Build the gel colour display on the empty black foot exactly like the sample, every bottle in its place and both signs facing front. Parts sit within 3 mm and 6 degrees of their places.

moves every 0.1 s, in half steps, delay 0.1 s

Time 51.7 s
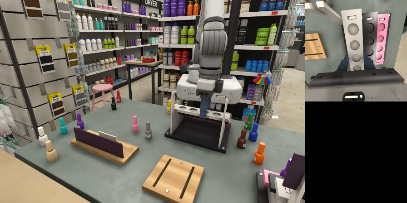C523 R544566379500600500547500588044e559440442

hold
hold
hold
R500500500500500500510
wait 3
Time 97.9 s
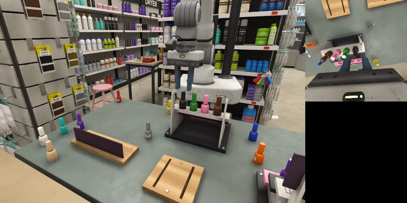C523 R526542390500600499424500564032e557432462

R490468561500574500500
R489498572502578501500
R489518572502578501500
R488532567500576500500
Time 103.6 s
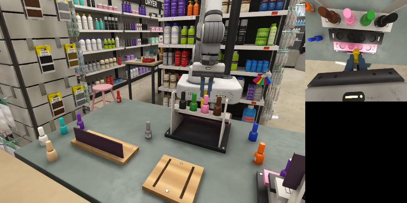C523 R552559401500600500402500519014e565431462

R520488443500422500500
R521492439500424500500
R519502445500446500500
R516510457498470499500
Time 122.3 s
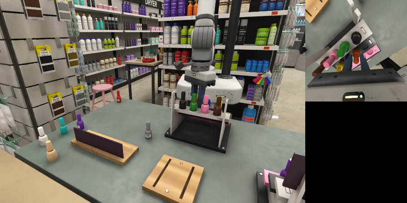C523 R541563394500600500454500589024e559435453

hold
R500486500
R500462500
R498436501500514500500
R493418502500536500500
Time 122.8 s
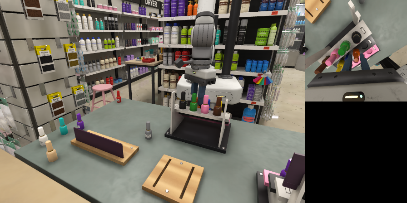C523 R541558394500600500455500589024e560433458

R481416503500556500508
R465428505500568500500
R450456507500574500500
R437488510500576500500
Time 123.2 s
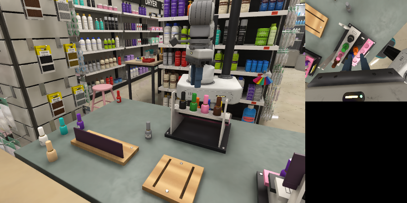C523 R535542395500600499495501600030e561430467

R431514508500576500500
R430528506502576501500
R432532498502576501500
R432534490500576500500
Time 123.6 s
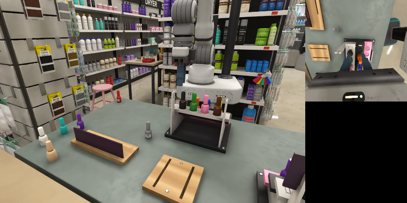C523 R521545396500600500548500588032e555432462

R434534482499576502500
R437534472499576502500
R441532465499576502500
R445534460500576500500
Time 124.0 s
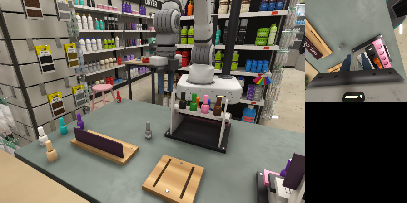C523 R508553392500600500587500549032e546437453

R449538457500574500500
R451546458499574502500
R460554464499564502500
R471562476499546502500
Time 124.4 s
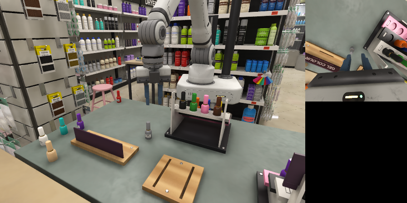C523 R497561383500600500600500497032e537446443

R485558488500524500500
R493540494500510500500
R498520499
hold
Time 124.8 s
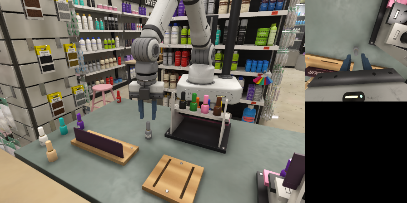C523 R494572381500600500598500481032e533450438

hold
hold
hold
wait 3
R500484500500482500500
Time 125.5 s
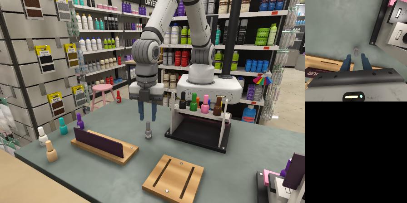C523 R494572381500600500598500481032e533450438

R502474501500466500500
R501486502500464500500
R503508505500470500500
R499520502500482500500
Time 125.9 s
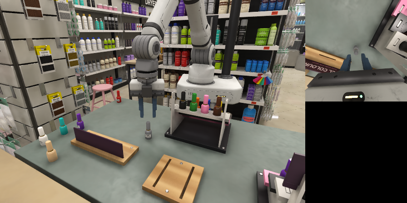C523 R494570381500600500600500504032e534449439

R500516500500492500500
R500508500
hold
hold
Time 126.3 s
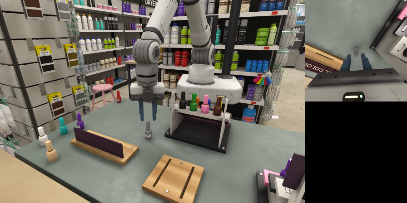C523 R494572381500600500600500508032e534450438

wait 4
R501520498500500500492
R499540496
R499546498
R499534498
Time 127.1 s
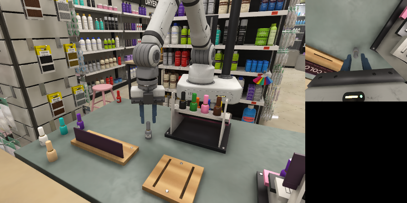C523 R494577381500600500600500508024e532453435

R499518502
R500506500
hold
R502498501500500500476
